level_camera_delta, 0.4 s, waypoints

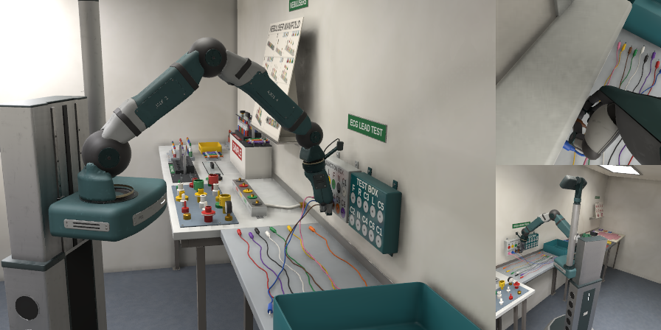R 230 449 1437, 15 74 66, 11 65 -75, 0, tips 16 36 106, 19 56 108, 6 45 63. Base. Camera 575, 0 22 98, 100 0 0

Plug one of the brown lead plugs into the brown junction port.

R471466491500489493512t501493501i499510500m500499506 B500500500
